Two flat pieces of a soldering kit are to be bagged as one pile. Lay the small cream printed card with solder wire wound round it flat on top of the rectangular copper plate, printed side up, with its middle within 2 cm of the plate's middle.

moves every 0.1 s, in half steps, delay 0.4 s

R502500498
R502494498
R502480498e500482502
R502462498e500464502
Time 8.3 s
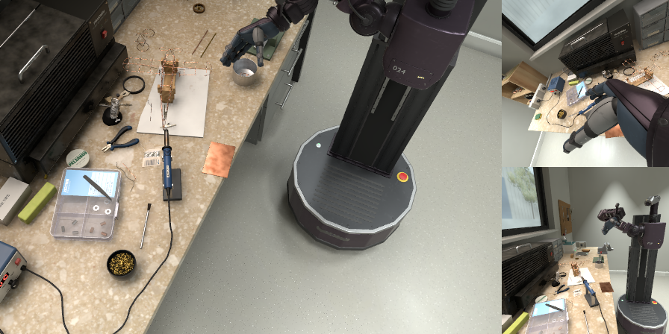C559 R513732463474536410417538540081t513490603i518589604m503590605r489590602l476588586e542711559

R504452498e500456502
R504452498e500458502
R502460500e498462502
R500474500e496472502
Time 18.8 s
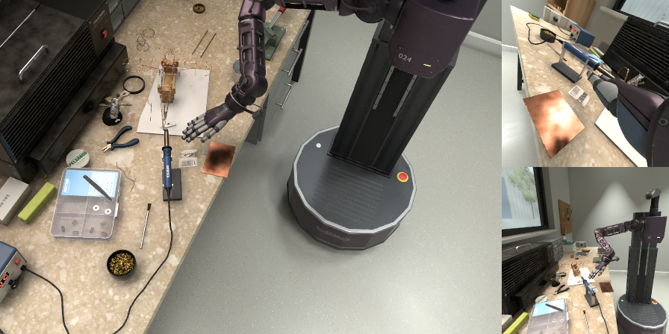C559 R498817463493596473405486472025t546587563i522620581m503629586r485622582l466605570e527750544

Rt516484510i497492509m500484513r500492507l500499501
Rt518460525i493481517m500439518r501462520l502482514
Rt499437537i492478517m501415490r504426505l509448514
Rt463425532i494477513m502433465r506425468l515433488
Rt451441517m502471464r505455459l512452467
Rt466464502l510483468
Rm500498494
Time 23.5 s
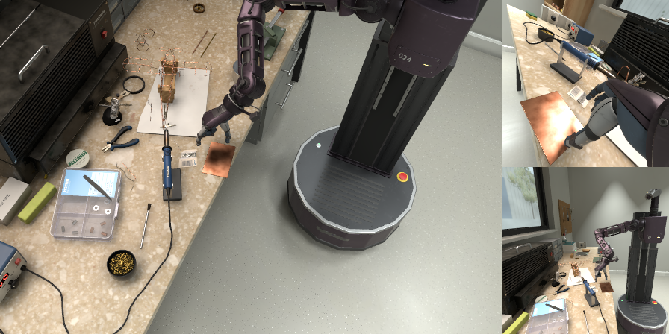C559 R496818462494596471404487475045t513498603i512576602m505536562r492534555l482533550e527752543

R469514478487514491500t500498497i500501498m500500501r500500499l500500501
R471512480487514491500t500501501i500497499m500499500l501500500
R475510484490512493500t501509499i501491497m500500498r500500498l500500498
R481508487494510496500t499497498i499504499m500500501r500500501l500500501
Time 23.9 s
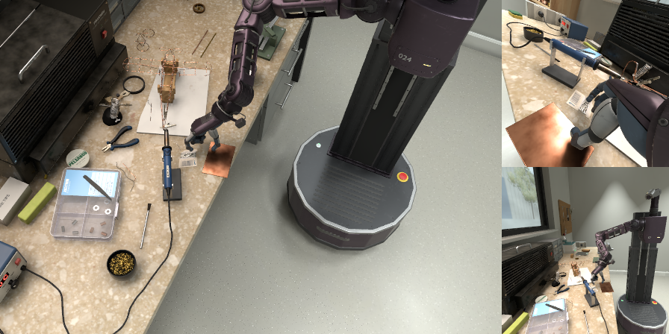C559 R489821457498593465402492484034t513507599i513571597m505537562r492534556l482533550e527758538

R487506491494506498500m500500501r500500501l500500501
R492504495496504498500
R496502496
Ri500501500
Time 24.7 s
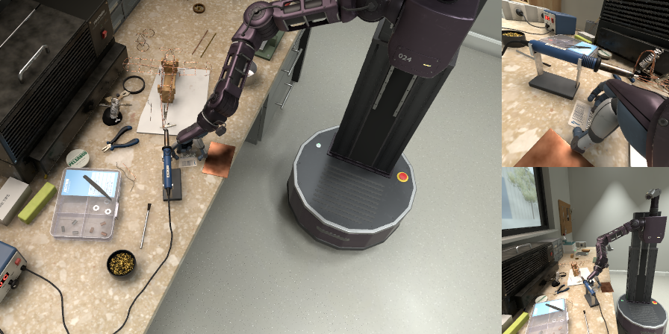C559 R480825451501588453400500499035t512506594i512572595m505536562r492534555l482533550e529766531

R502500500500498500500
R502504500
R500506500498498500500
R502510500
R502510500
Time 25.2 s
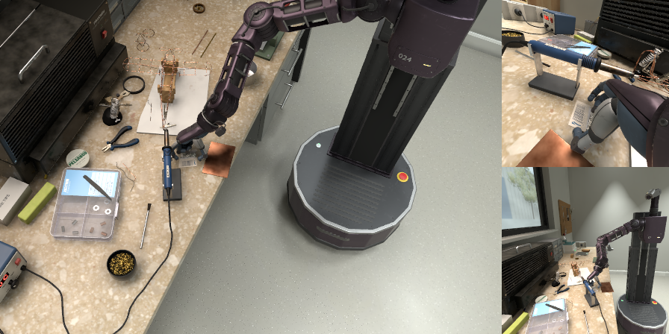C559 R480825451500588453400500500036t512506594i512572595m505536562r492534555l482533550e529766531

R502508500
R502508500
R502506500
hold
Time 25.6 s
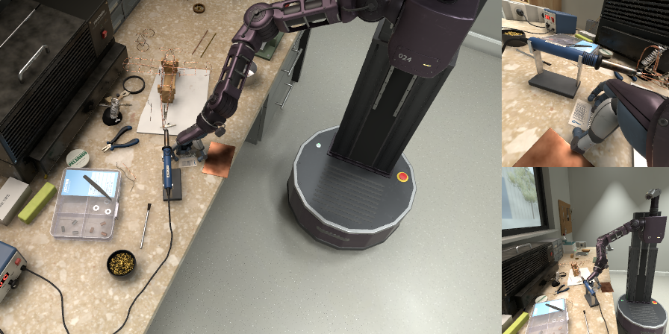C559 R480827451501588453400500498036t512506594i512572595m505536562r492534555l482533550e529766531

hold
hold
Ri500501501
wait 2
Rt500505497i500495497
R502508500
R502508500t500505497
R504506500t500504499i500497499
Rt500506500i500495500
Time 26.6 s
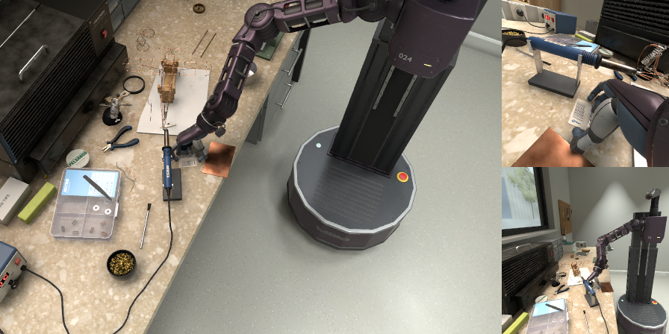C559 R480827451501588452400500498036t513506594i513572595m505536562r492534555l482533550e529767531

Rt500502500i500498500
Rt500505499i501495499m500500498r500500498l500500498
Rm500500497
R502498500i500495499r500500497l501500498
R504490500m500500497l501500498
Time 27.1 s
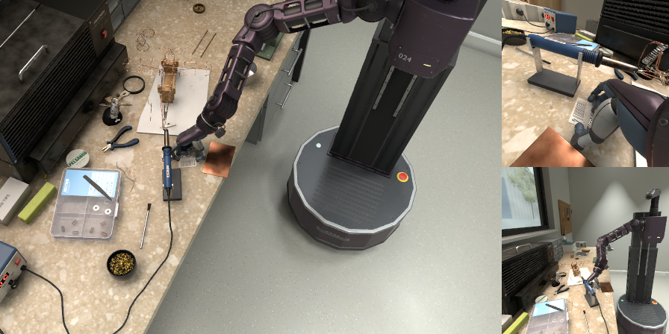C559 R479828451501588452400500498028t514512591i513568592m505536562r492534555l482533550e530767530

R510478499
R520470501t499504499m500500497r500500498l500500498
R528466502
R532468502
R524476502i501494499m500501498r500501498l500501499
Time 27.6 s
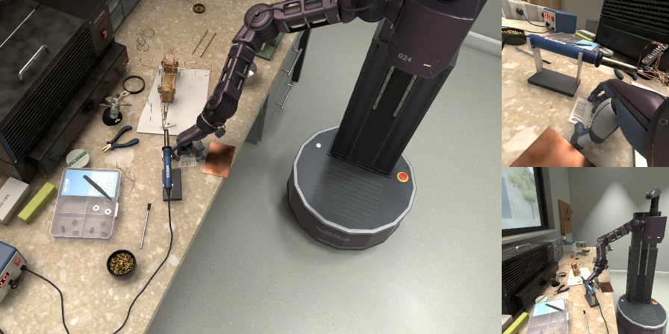C559 R480827451501588453400500498028t514512591i513569591m505536559r492534552l483533547e529767531

R514488501
hold
R504498500
Rr499501499l500501499
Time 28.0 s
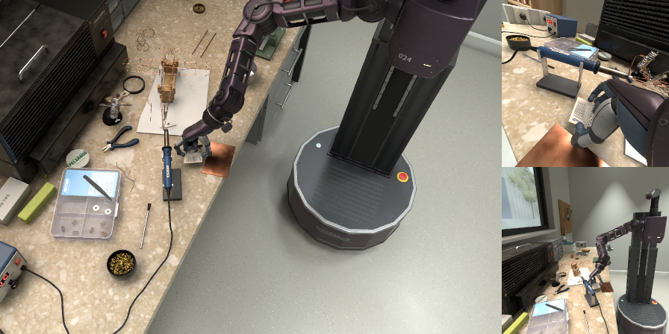C559 R484821451501588453400500498028t513512591i513569591m505536556r492533551l482533546e528763534

R502498500
hold
R514500495500502502500
R538502492502506502500
R557504488502510502500
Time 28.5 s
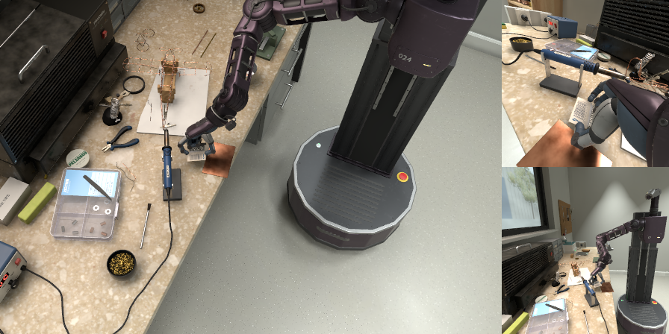C559 R486819451501588453400500498028t513512591i513569592m505537554r492535549l482535544e528762535

R565508490502512502500
R564512494500512500500
R548516501500512500500
R532516504500510500500
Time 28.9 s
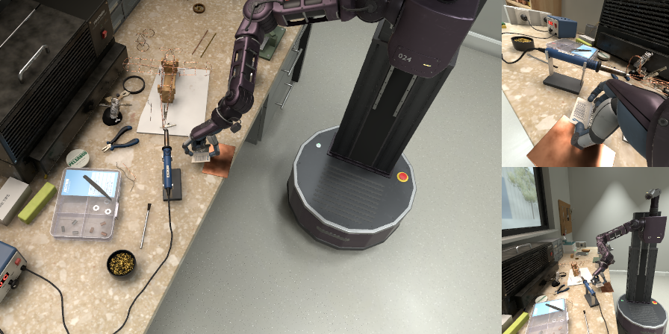C559 R491820450499588453400499501028t513512591i513569592m505537554r491535548l482535544e528763535

R518512505498506498500
R510506501498504498500
hold
hold
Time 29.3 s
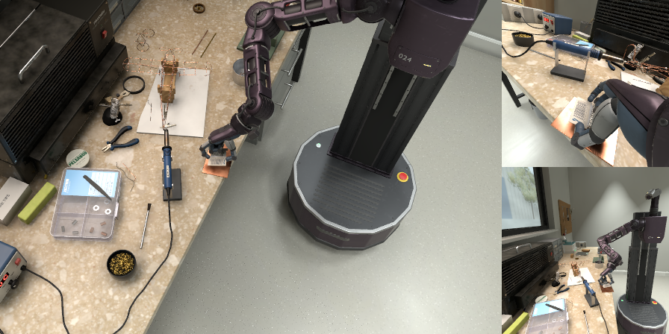C559 R502823450494588454400499510028t513512591i513569592m505537554r491535548l482535544e530768534

hold
R502506502
R502512502
R502514502
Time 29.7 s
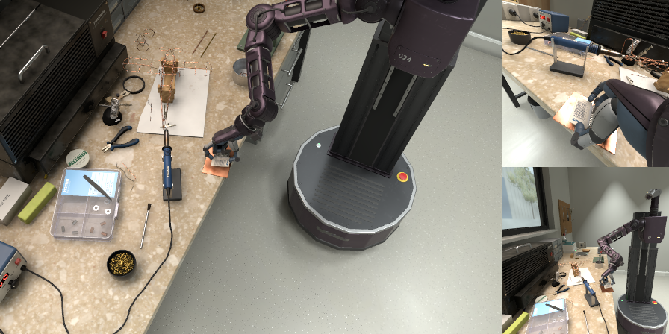C559 R503824450494588453401500513028t513512591i513569592m505537554r491535548l482535544e531770534

R502510500
R502506500
R502504500
hold
hold
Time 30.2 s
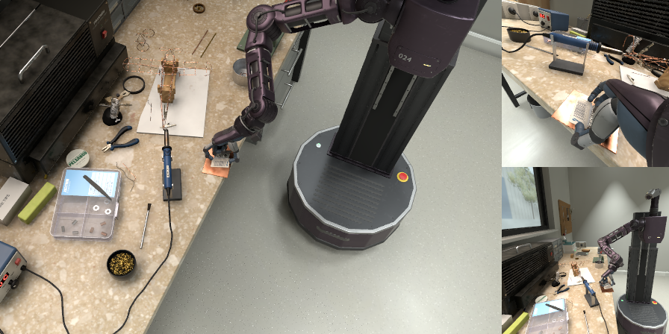C559 R503826450494588453401500513028t513512591i513569592m505537554r491535548l482535544e532771534

hold
hold
hold
R502500500
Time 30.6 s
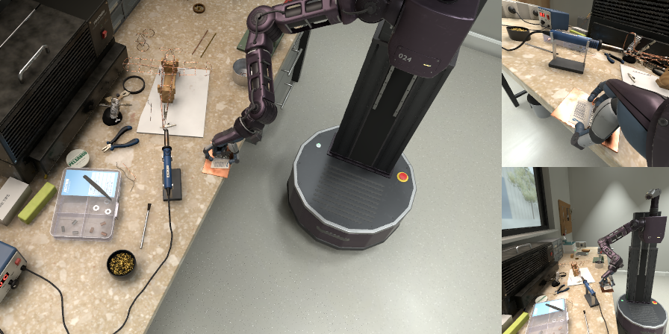C559 R503827450494588453401500512028t513512591i513569592m505537554r491535548l482535544e532771534

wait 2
Rt500502500i500497500
Rt500501500i500499500
R502498500t499498500i500502501
R502494500t500496502i500505504
R502480498t500495502i500505504e492484500
R504460500i500503503
R510432507t500498502i499500500m500499503r500500502l500499502
R521412515i500499499m500500505r500498503
R523416517i500499499m500500505r500499505
R521432513m500500504l501498503
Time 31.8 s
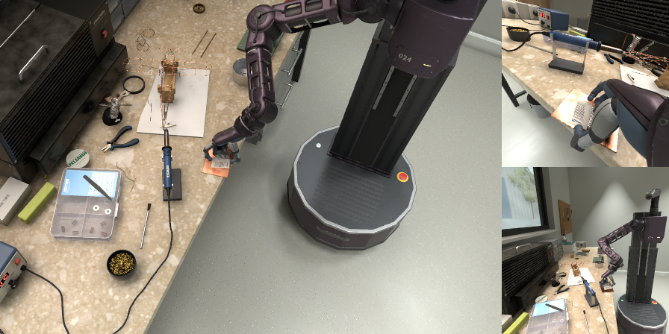C559 R503825450494588453401500512034t513509592i513573595m505537554r491535548l482535544e531770534

R514456507m500500503r500501503l501499503
R508476503r500500502l501499502
R504490502m500500501l500500502
Rr500500501
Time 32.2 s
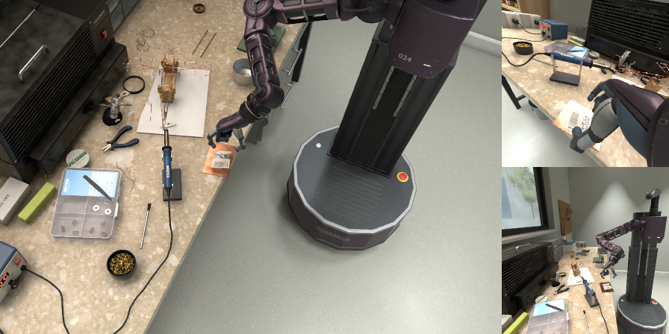C559 R507810453494588453401500513036t513506594i513573595m505537559r491534552l481534546e528761537

R502498500
hold
hold
hold
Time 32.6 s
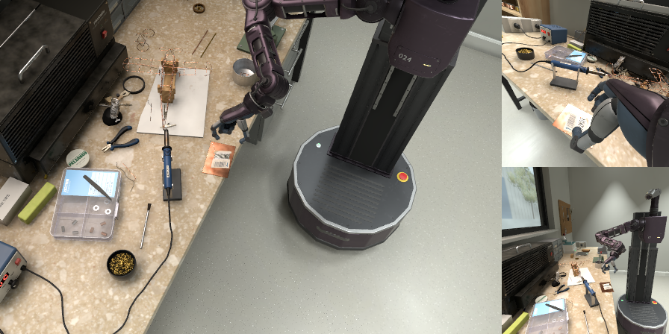C559 R508804454494588453401500513036t513507594i513572595m505537562r491534555l482533549e527757539

hold
hold
hold
hold
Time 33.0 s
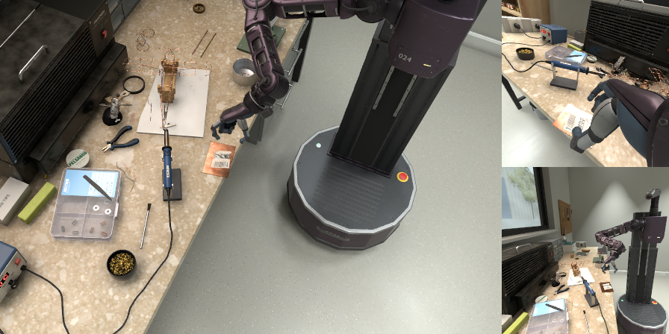C559 R508803454494588453401500512035t513507594i513572595m505537562r491534555l482533550e527757539

hold
hold
hold
hold
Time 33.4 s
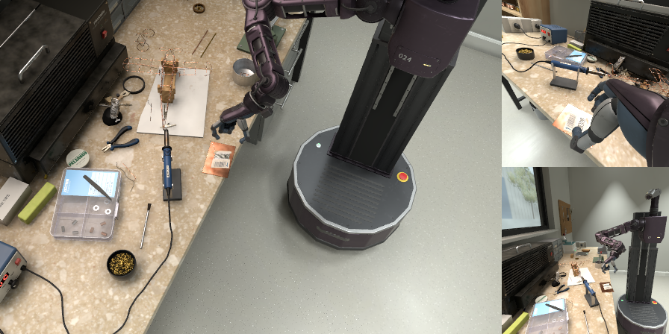C559 R508803454494588453401500512035t513507594i513572595m505537562r491534555l482533550e527757539

done
